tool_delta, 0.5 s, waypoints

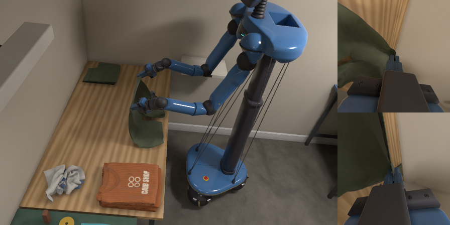R -95 1189 1717, -81 58 3, -58 -81 2, 7. L -107 1189 1369, -75 55 37, -59 -81 2, 3. Base. Camera 1479, 7 66 75, 100 -10 0

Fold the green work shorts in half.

R499518487500500500498 L497519487500500500502 B500500500
